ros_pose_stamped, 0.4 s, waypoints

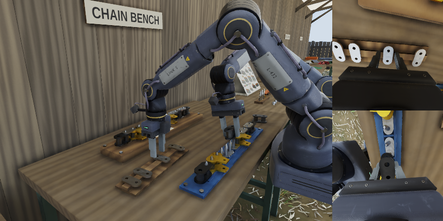R 302 163 82, -21 -1 -98, 98 0 -21, 36. L 482 382 47, 0 0 -100, 8 -100 0, 40. Base. Camera 33 902 397, 59 -76 -28, -79 -61 -2
right_pose: {position: {x: 0.3024, y: 0.1630, z: 0.0816}, orientation: {x: -0.704, y: -0.703, z: 0.077, w: 0.073}}
right_gripper: {position: 0.0358}
left_pose: {position: {x: 0.4819, y: 0.3823, z: 0.0471}, orientation: {x: 0.999, y: 0.039, z: -0.001, w: 0.001}}
left_gripper: {position: 0.0404}
base: {forward: 0.0000, left: 0.0000, turn_left: 0.000}

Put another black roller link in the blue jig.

right_pose: {position: {x: 0.3027, y: 0.1613, z: 0.0799}, orientation: {x: -0.704, y: -0.703, z: 0.077, w: 0.073}}
right_gripper: {position: 0.0000}
left_pose: {position: {x: 0.4821, y: 0.3807, z: 0.0460}, orientation: {x: 0.999, y: 0.039, z: -0.001, w: 0.001}}
base: {forward: -0.0002, left: 0.0000, turn_left: 0.000}
